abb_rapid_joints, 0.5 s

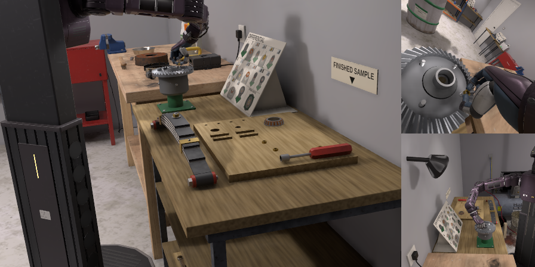R joints 74 52 -91 79 121 -58 -73, 506 -196 168, 0 3 -100, 8 100 3, 4, tips 15 26 90, 16 48 91, 6 38 53, -9 36 47, -19 35 43. Torso joints 790. Base. Camera -1252 -1202 514, 84 45 -31, 45 -89 -7
MoveAbsJ [74.5,52.4,-91.1,79.2,121.3,-58.3,-73.3], vmax, fine, tool0;
g_MoveTo 4.0;
Set_thumb [14.9,26.0,90.3];
Set_index [15.9,47.6,91.4];
Set_middle [5.6,37.6,52.6];
Set_ring [-8.8,35.8,46.8];
Set_little [-18.6,35.5,42.7];
Set_torso [790.3];
Set_base [0.0,0.0,0.0];

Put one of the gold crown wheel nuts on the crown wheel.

MoveAbsJ [73.6,52.7,-90.9,79.5,121.4,-57.4,-73.9], vmax, fine, tool0;
g_MoveTo 0.0;
Set_thumb [14.6,29.9,88.1];
Set_index [16.6,42.9,88.7];
Set_middle [5.6,37.1,53.2];
Set_ring [-9.0,36.0,46.5];
Set_little [-18.3,35.5,42.8];
